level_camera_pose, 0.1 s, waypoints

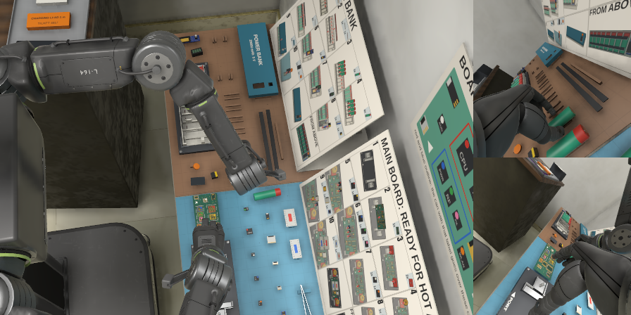R -57 1205 310, 0 100 0, -7 0 100, 81, tips 13 -10 103, 18 89 104, 3 90 105, -11 90 102, -24 88 86. L 31 1267 537, -1 100 0, 14 0 -99, 12, tips 12 -23 105, 13 -58 105, 6 -37 62, -8 -34 55, -18 -33 50. Base. Camera 2140, 1 92 40, 100 -1 0
R486801328500600500493500600081t500500500i500500500m500500500r500500500l500500500 L508817384499600500514500401012t500500500i500500500m500500500r500500500l500500500 B500500500

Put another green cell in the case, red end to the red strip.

R486801328500600500494500600081 L508818384500600500512500401006t500495500i500505500
